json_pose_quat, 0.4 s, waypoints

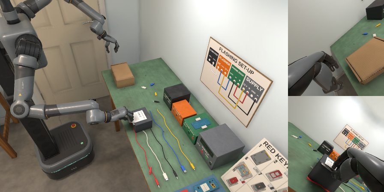R 410 -582 91, 54 -10 -84, 82 -15 55, 2, tips 16 37 124, 24 55 125, 6 56 124, -13 53 121. L 608 26 176, -6 2 -100, -97 23 6, 40, tips 17 -19 123, 26 -75 125, 6 -75 125, -15 -76 121. Base. Camera 73 -1282 990, 39 62 -68, 84 -54 0
{"right": {"position": [0.410, -0.582, 0.091], "rotation": [0.220, 0.735, 0.615, 0.183], "gripper": 0.002, "thumb": [0.016, 0.037, 0.124], "index": [0.024, 0.055, 0.125], "middle": [0.006, 0.056, 0.124], "ring": [-0.013, 0.053, 0.121]}, "left": {"position": [0.608, 0.026, 0.176], "rotation": [0.019, 0.620, -0.784, -0.026], "gripper": 0.040, "thumb": [0.017, -0.019, 0.123], "index": [0.026, -0.075, 0.125], "middle": [0.006, -0.075, 0.125], "ring": [-0.015, -0.076, 0.121]}, "base": [0.000, 0.000, 0.000]}

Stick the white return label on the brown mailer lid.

{"right": {"position": [0.414, -0.583, 0.122], "rotation": [0.216, 0.733, 0.619, 0.181], "gripper": 0.000, "thumb": [0.018, 0.046, 0.121], "index": [0.023, 0.046, 0.122], "middle": [0.006, 0.053, 0.124], "ring": [-0.013, 0.052, 0.120]}, "left": {"thumb": [0.017, -0.018, 0.123], "index": [0.026, -0.074, 0.125], "middle": [0.006, -0.074, 0.124], "ring": [-0.016, -0.075, 0.121]}}
